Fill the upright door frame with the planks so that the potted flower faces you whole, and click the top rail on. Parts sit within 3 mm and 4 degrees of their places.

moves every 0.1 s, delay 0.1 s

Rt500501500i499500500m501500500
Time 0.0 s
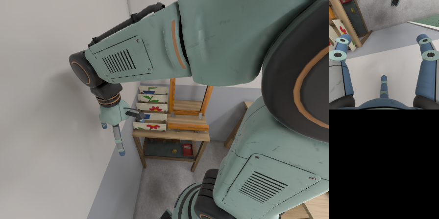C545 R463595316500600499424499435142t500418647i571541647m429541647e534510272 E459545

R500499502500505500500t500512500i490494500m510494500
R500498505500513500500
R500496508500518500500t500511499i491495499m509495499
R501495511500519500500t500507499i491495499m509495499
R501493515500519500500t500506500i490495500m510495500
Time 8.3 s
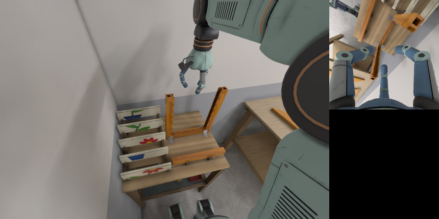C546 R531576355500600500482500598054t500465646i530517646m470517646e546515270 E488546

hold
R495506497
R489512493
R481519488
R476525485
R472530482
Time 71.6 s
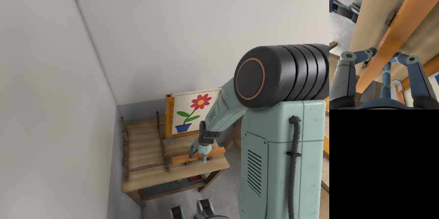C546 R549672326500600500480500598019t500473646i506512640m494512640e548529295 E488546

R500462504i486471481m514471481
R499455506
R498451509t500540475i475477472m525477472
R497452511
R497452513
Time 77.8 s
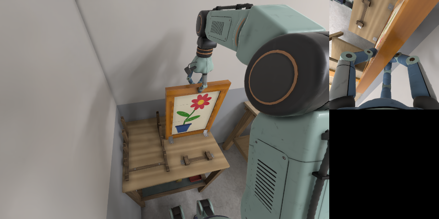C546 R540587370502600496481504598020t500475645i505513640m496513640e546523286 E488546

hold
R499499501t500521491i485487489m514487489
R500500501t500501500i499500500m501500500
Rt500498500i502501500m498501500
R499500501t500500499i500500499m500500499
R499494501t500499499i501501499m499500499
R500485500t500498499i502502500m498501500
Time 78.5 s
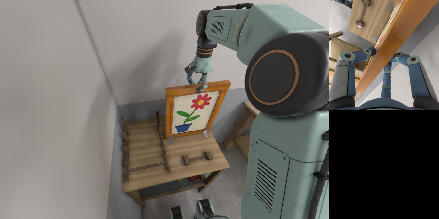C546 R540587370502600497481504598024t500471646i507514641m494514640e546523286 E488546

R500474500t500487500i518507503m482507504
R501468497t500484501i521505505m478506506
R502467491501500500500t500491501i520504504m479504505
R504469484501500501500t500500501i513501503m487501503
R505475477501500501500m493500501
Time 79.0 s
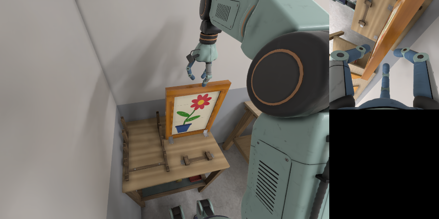C547 R540574368502600497481503598056t500457646i526519645m474519645e546522284 E488546

R506482473i504500501m496500501
R507488467
R507491464501499501500
R507493467
R506495473m499500500
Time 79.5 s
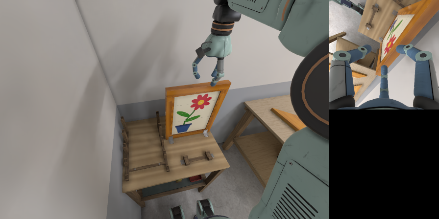C546 R544564351500600500481500598061t500461647i533519647m467519647e548513264 E488546

R504497481
R503498488
R501499494500500500500
R500500498
hold
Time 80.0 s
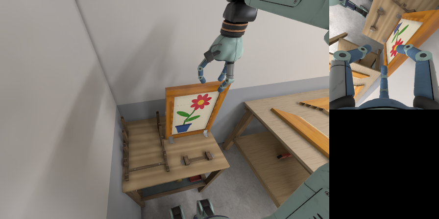C546 R545563343500600500480500598062t500461647i533519647m466519647e548511257 E488546

hold
hold
hold
hold
hold
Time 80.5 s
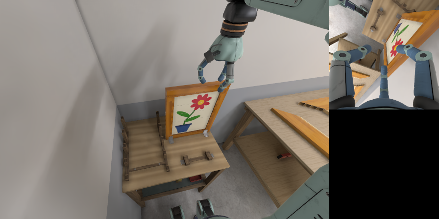C546 R545563343500600500480500598062t500461647i533519647m466519647e548511257 E488546

hold
hold
hold
hold
hold
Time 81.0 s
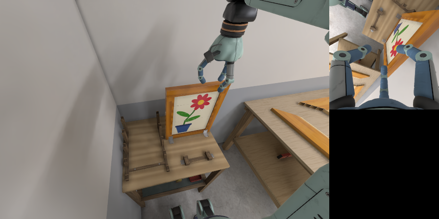C546 R545563343500600500480500598062t500461647i533519647m466519647e548511257 E488546

done
